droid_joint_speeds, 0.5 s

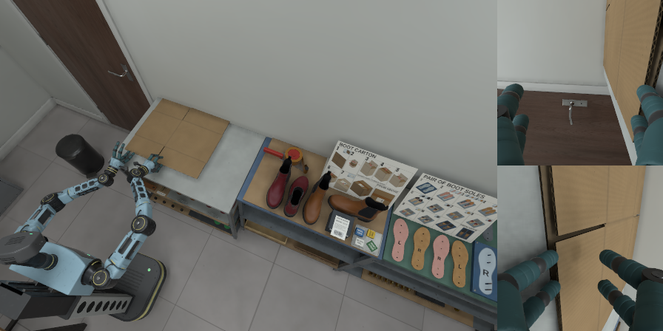R joints 95 17 -100 65 48 -54 70, 749 -98 39, 82 -4 -58, 57 -4 82, 41, tips 19 -30 131, 19 28 131, -19 28 131, -19 -30 131. L joints 59 26 -66 81 -34 -44 91, 740 115 77, 99 -6 10, 10 -1 -99, 112, tips 19 66 131, 19 -66 131, -19 -66 131, -19 66 131. Torso joints 537. Base. Camera 222 -889 1482, 42 15 -89, 33 -94 0

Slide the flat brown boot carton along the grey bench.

[-0.02, 0.14, 0.04, -0.03, 0.06, 0.10, -0.17, 0.83, 0.000, 0.007, -0.003, 0.000, -0.016, -0.003, 0.000, -0.016, -0.003, 0.000, 0.011, -0.001, 0.01, -0.03, 0.00, -0.05, -0.01, 0.02, 0.01, 0.00, 0.000, 0.000, 0.000, 0.000, 0.000, 0.000, 0.000, 0.000, 0.000, 0.000, 0.000, 0.000, 0.000, -0.001, 0.000, 0.001]
